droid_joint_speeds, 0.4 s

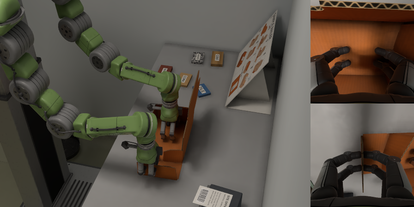R joints 3 9 16 84 133 142 31, 508 -189 48, -1 13 -99, -6 99 13, 0, tips 18 -7 130, 18 7 130, -18 7 130, -18 -8 130. L joints -18 5 36 54 39 -117 -29, 520 53 6, 1 0 -100, -6 100 0, 55, tips 18 35 135, 18 -36 135, -18 -36 135, -18 36 135. Torso joints 727. Base. Camera 876 -1179 1253, -24 72 -65, 96 28 -4

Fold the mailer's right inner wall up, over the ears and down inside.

[-0.14, -0.04, 0.10, 0.03, -0.25, 0.13, 0.00, 1.00, 0.000, 0.014, -0.017, 0.000, -0.016, -0.023, 0.000, -0.019, -0.024, 0.000, 0.016, -0.022, 0.00, 0.00, 0.00, 0.00, 0.00, 0.00, 0.00, 0.53, 0.000, 0.000, 0.000, 0.000, 0.000, 0.000, 0.000, 0.000, 0.000, 0.000, 0.000, 0.000, 0.000, 0.000, 0.000, 0.000]
